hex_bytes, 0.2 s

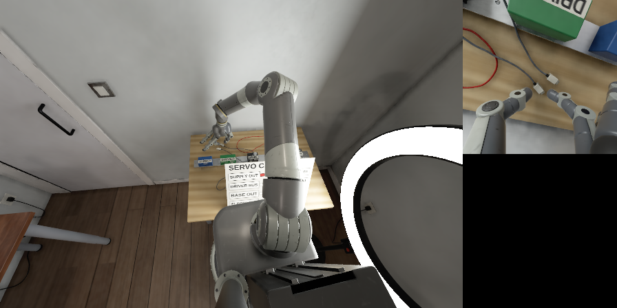R -63 897 656, -5 100 -2, -93 -6 -35, 27, tips 0 -27 176, 30 124 157, 0 24 178, -30 125 157. Base. Camera 940, 0 85 53, 100 0 0

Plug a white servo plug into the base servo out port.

8027FA88A8007FF80BD1D800800800800800800800800800800800800800800800
